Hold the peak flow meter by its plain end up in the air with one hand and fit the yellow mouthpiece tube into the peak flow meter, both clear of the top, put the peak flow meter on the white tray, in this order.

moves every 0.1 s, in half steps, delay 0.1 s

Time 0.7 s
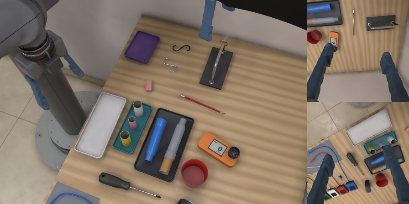C562 R440674350499600500565500576098e374620300 L536657382505600497558500582094e503615458

R549586490499522498491 L501612417487500485496
R550588492499522498500 L501614421487500485500
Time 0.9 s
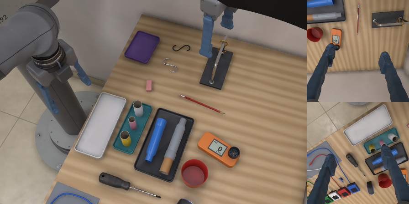C562 R444681349499600500569500572090e378624300 L536666375509599494558499582089e504620455

R549588490499522498492 L502616426487500485500
R549588490501522497500 L501618428487500485500
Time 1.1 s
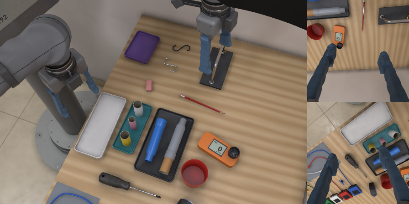C562 R448688348499600500574501568081e381628300 L537675369513599491557500582088e505626453

R551588489501522497491 L502622433487500482500
R549588490501520497500 L501624438487500482500
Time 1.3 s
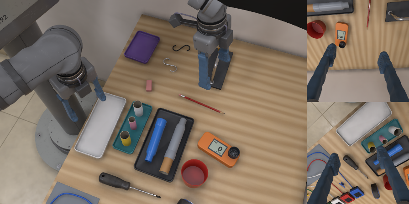C562 R452696348499600500578500563073e384633300 L537685363517598488557500582088e506631451

R550586492499520498492 L501626441487500482497
R549586490499520498500e535560512 L502626443486502483500
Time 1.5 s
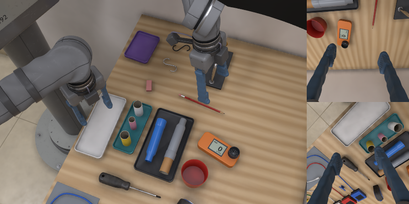C562 R456703347500600501581500558064e387637301 L537695358522596485557499582088e506637449

R549588490499522498496 L502626443486502483500
R546590490499522498500 L501626446486500483500
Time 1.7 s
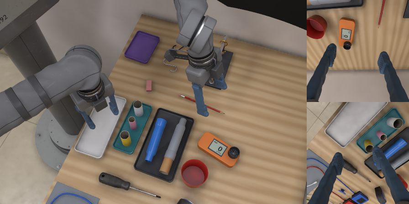C562 R460710346499600500585500553058e390642302 L537705353526595482557499582088e506643447

R545590491499522498500 L501628448486500483500
R539586493499520498500 L501626453487500482500
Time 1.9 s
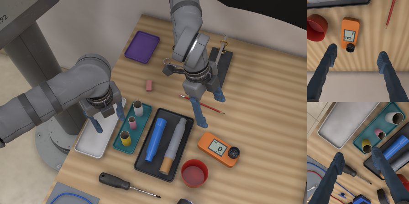C562 R464717345499600500588500548057e392646304 L537715349531593479558500582085e505650444

R534582493499518498500 L502626457487500482500
R528568495499514498500 L502610464489500484500
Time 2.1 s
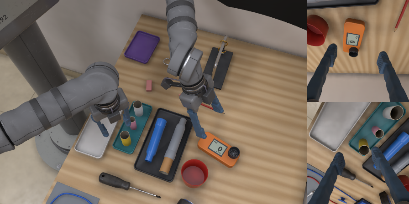C562 R467724344499600500590501543057e395651305 L537726345535591476557500582085e504656442

R519552496501510497500 L501588473e485548481
R513532498501506497500 L503558483493500493500
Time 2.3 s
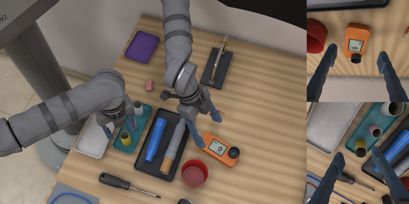C562 R469730344499600500592501539057e396654306 L537735342539588473557500582085e502661440

hold
R503506501500502500500
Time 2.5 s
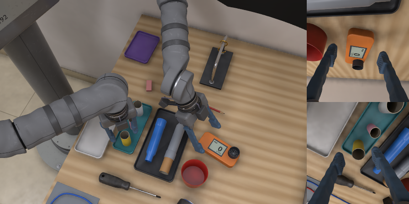C562 R470733344500600500593500537057e396655307 L537739340540587472557500582085e502662439

hold
hold
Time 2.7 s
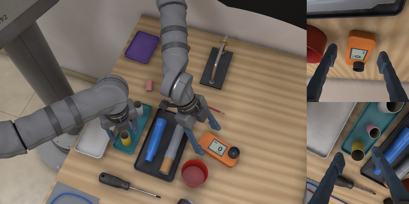C562 R470733344500600500593500537057e396655307 L537740340541587471557500582085e502663439

hold
R500518500500500500492 L504510502502502499496
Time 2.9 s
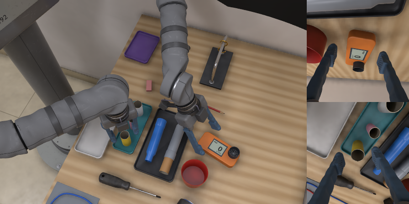C562 R470733344500600500593500537057e397655307 L537740340541587471557500582085e502663440

R497536499500500500490 L509522503502504499494
R497554499 L513532501
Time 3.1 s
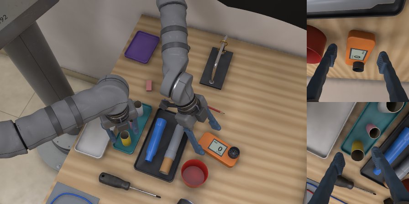C562 R470735344500600500593500537057e397656307 L538741341541587471558500581085e502663439

R497558499 L513536498
R500558500 L509534496
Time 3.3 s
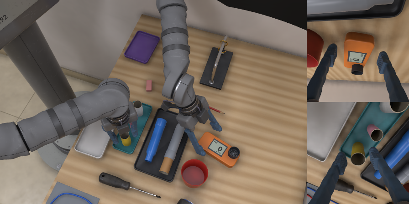C562 R470740344500600500593500537047e397659307 L539744341540587471559499581079e501665439

R500550500 L507530495
R500534500e498528504 L505520497
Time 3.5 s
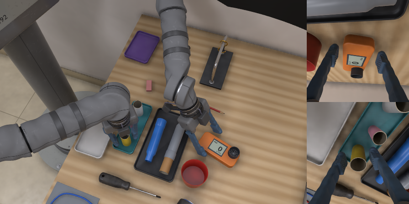C562 R470744344500600500593500537047e397662308 L540747340540587471559500581079e500667438

hold
R500506500
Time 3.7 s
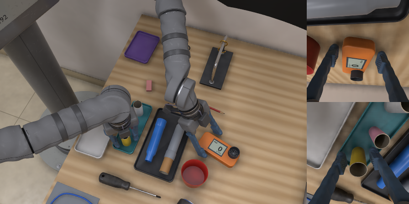C562 R470746344500600500593500537047e397664308 L540748340540587471559500581079e500668438

R500502500500500500475 L500500500500502500460
L500500500500500500460
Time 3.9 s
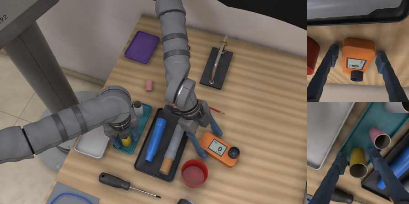C562 R470746344500600500593500537047e397664308 L540748340540587471559500581079e500668438

R500500500 L500500500500500500460
L500500500500500500460
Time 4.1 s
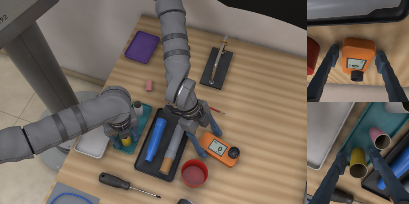C562 R470747344500600500593500537047e397664308 L540748340540587471559500581062e500668438

L500500500500500500460
L500500500500500500490
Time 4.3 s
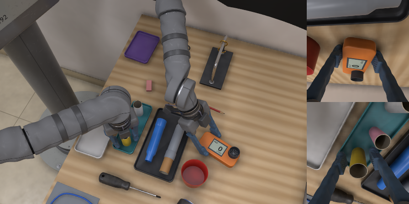C562 R470747344500600500593500537046e397664308 L540748340540587471559500581061e500668438

L500500500500500500490
L500500500500500500490
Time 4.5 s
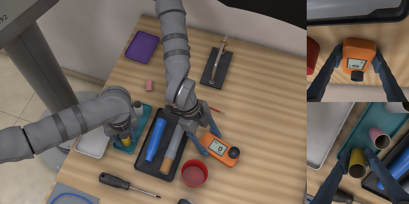C562 R470746344500600500593500537028e397664308 L540748340540587471559500581061e500668438

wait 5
R500478500
R500452500500502500500
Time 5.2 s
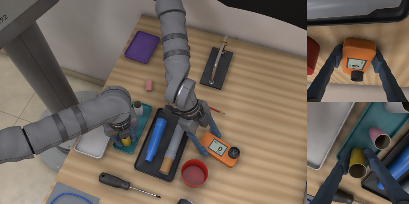C562 R470746344500600500593500537028e397664308 L540748340540587471559500581061e500668438

R500416500499510498500
R499392498500520500500
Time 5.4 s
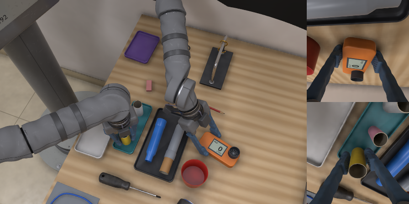C562 R470740344500600500593500536028e396660307 L540748340540587471559500581061e500668438

R500376500500534500500
R500370500501548502500 L500496500
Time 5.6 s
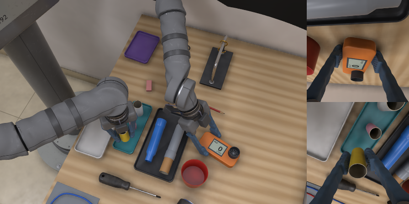C562 R470731344501600500596499528028e396655306 L540748340540587471559500581061e500668438

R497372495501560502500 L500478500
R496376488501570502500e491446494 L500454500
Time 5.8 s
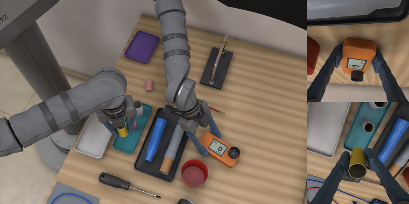C562 R470720344500600500599500513028e395649306 L540748340540587471559500581061e500667438

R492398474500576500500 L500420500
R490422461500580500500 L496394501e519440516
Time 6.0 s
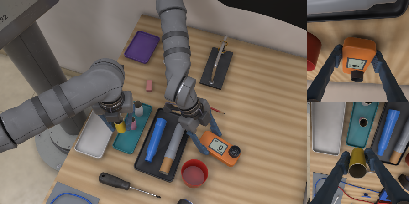C562 R469710342500600500600500492028e394645305 L540743340541587471559500581062e501665439

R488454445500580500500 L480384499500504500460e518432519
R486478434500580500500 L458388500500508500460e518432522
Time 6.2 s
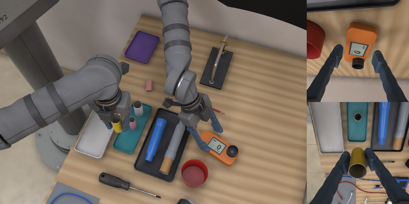C562 R469706338500600500595500470028e392644304 L539733340541586470559500580062e503659440

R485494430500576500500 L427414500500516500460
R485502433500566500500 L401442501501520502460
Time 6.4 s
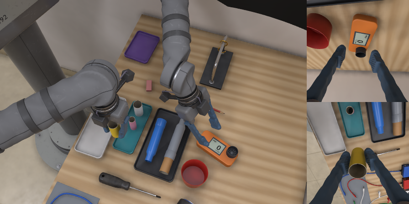C562 R467705333500600500586500449028e389644302 L535725340540586469562500578025e504654443

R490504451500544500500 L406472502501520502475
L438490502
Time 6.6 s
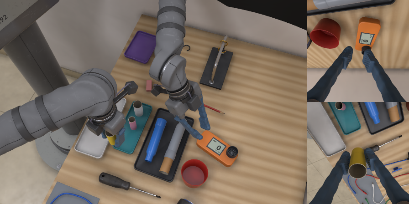C562 R466705328500600500577500436028e387645301 L526721340538586466567500574022e505652444

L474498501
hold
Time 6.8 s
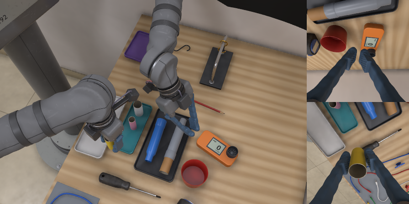C562 R466705326500600500575500434028e387645300 L523721340537586466569500573000e505652445

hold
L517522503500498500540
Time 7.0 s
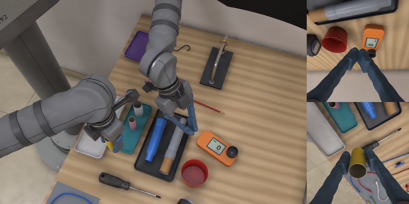C562 R466705326500600500575500434028e387645300 L523721340536587466569500573000e505652445

L533546506500494500540
L556576510500492500540
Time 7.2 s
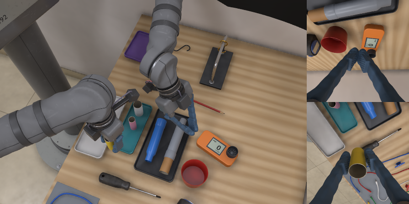C562 R466705326500600500575500434028e387645300 L525724341537587466568500573000e505653445

L568592511500490500540
L566588510500490500540
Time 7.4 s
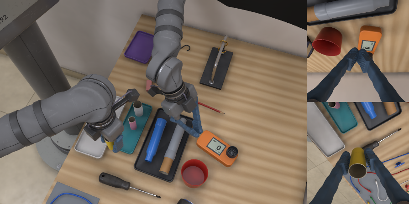C562 R466705326500600500575500434028e387645300 L530730341538587467566500575000e504658445

L553572510500492500540
L532544507499496498540
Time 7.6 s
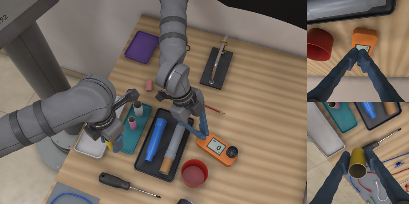C562 R466705326500600500575500434028e387645300 L535737342538587468564500577000e504662444

L515520504499498498540
L506506501499500498540
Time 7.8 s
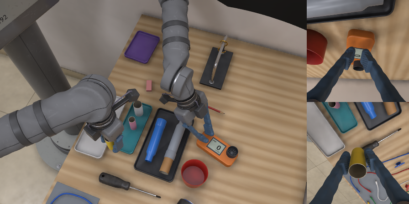C562 R466705326500600500575500434028e387645300 L537740343539587468563500577038e503663444

L502500499500500500540
L500500500500500500533
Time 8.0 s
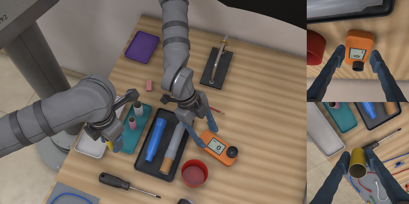C562 R466705326500600500575500434028e387645300 L537740343539587468563500577069e503663444

hold
hold
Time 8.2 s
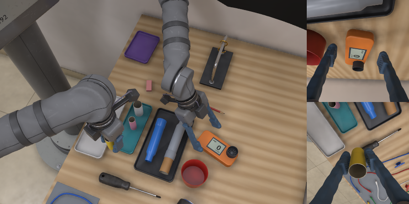C562 R466705326500600500575500434028e387645300 L537740343539587468563500577086e503663444

hold
L505520497500500500495
L512538492500500500492
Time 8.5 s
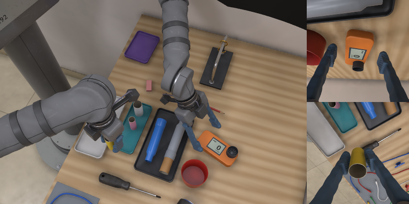C562 R466705326500600500575500434028e387645300 L537740343539587468563500577086e503664444

L513552491
L513552491
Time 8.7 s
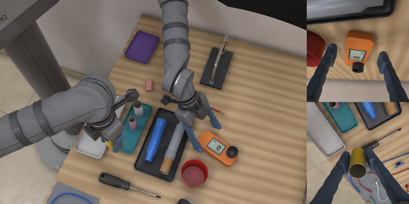C562 R466705326500600500575500434028e387645300 L538743342539587469563500577078e502666442

L508536494
hold
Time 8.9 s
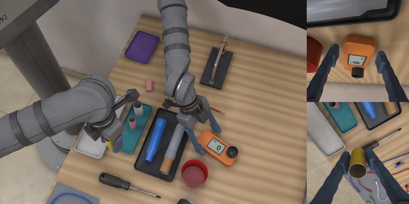C562 R466705326500600500575500434028e387645300 L539747341539587469563500577078e501669441

L502506499
L502500499500500500460
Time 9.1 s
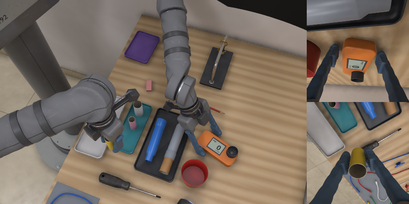C562 R466705326500600500575500434028e387645300 L539749341539587468563500577078e501669440

L500500500500500500460
L500500500500500500460
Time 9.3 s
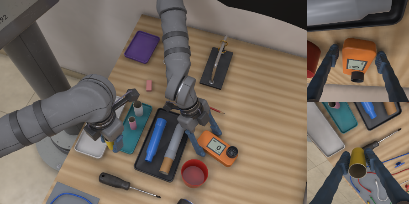C562 R466705326500600500575500434028e387645300 L539749341539587469563500577077e501669440

L500500500500500500460
L501500502500500500490
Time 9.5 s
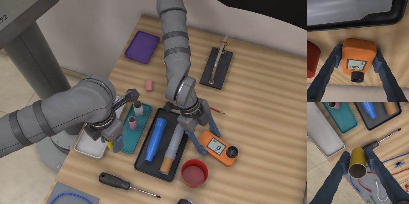C562 R466705326500600500575500434028e387645300 L539749341539587468563500577061e501669440

L501500502500500500490
L501500502500500500490
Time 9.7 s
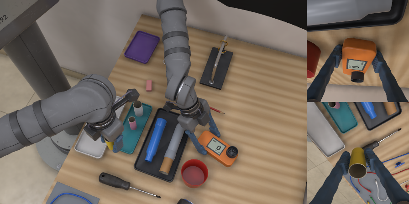C562 R466705326500600500575500434028e387645300 L539749341539587468563500577061e501669441

L500500500
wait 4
L500474500e506478501
L500444500
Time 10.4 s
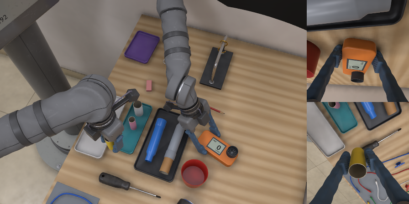C562 R466705326500600500575500434028e387645300 L539749341539587468563500577061e501669441

L500404500
L492382503
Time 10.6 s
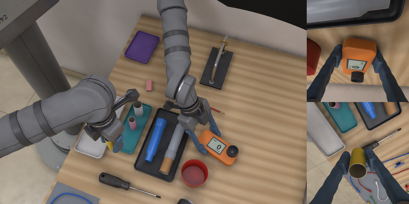C562 R466705326500600500575500434028e387645300 L539744341539587468563500577061e502665442

L467376508500504500500
L439386518500510500500
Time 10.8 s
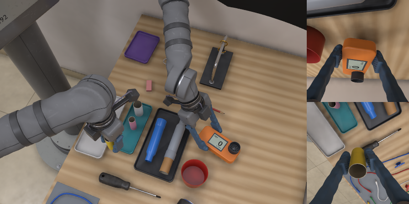C562 R466705326500600500575500434028e387645300 L539734341539586468563500577061e504659444

L404420530500516500500e523446550
L381454536501522502500e518460551
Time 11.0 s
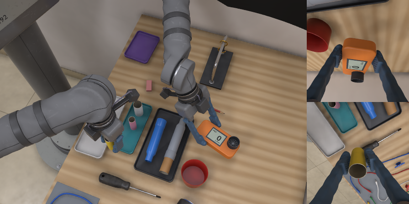C562 R466705326500600500575500434028e387645300 L534725343538586467566500575061e506655448

L364482539501524502500
L357496536501526502500
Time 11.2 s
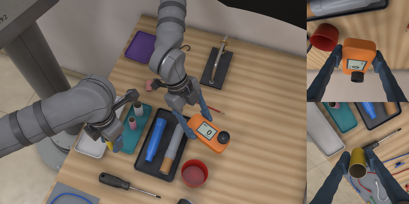C562 R466705326500600500575500434028e387645300 L524722345536586464570500571061e507652452

L353500524501526502500
L352500515501528502500
